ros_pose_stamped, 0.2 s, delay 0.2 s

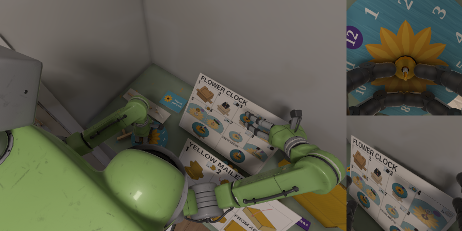R 460 -419 360, 74 35 -57, 43 -90 0, 126, tips 18 -74 147, 18 74 147, -18 74 147, -18 -74 147. L 351 21 61, -1 1 -100, -98 -19 0, 19, tips 18 18 131, 18 -17 131, -18 -6 127, -18 5 127. Base. Camera 39 -274 991, 43 21 -88, 40 -92 -2
right_pose: {position: {x: 0.4599, y: -0.4186, z: 0.3603}, orientation: {x: -0.865, y: -0.193, z: -0.452, w: 0.103}}
right_gripper: {position: 0.1261}
right_thumb: {thumb_x: 0.0184, thumb_y: -0.0738, thumb_z: 0.1467}
right_index: {index_x: 0.0184, index_y: 0.0737, index_z: 0.1467}
right_middle: {middle_x: -0.0184, middle_y: 0.0737, middle_z: 0.1467}
right_ring: {ring_x: -0.0184, ring_y: -0.0737, ring_z: 0.1467}
left_pose: {position: {x: 0.3508, y: 0.0206, z: 0.0610}, orientation: {x: -0.770, y: 0.637, z: 0.006, w: 0.002}}
left_gripper: {position: 0.0186}
left_thumb: {thumb_x: 0.0177, thumb_y: 0.0177, thumb_z: 0.1309}
left_index: {index_x: 0.0184, index_y: -0.0169, index_z: 0.1308}
left_middle: {middle_x: -0.0184, middle_y: -0.0056, middle_z: 0.1271}
left_ring: {ring_x: -0.0184, ring_y: 0.0054, ring_z: 0.1274}
base: {forward: 0.0000, left: 0.0000, turn_left: 0.000}

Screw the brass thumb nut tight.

right_pose: {position: {x: 0.4598, y: -0.4184, z: 0.3604}, orientation: {x: -0.865, y: -0.194, z: -0.452, w: 0.103}}
right_index: {index_x: 0.0184, index_y: 0.0736, index_z: 0.1467}
right_middle: {middle_x: -0.0184, middle_y: 0.0736, middle_z: 0.1467}
left_pose: {position: {x: 0.3663, y: 0.0173, z: 0.0604}, orientation: {x: -0.408, y: 0.913, z: 0.003, w: 0.000}}
left_gripper: {position: 0.0037}
left_thumb: {thumb_x: 0.0181, thumb_y: 0.0032, thumb_z: 0.1224}
left_index: {index_x: 0.0184, index_y: 0.0050, index_z: 0.1180}
left_middle: {middle_x: -0.0184, middle_y: 0.0072, middle_z: 0.1191}
left_ring: {ring_x: -0.0184, ring_y: -0.0077, ring_z: 0.1187}
base: {forward: 0.0001, left: 0.0000, turn_left: 0.000}
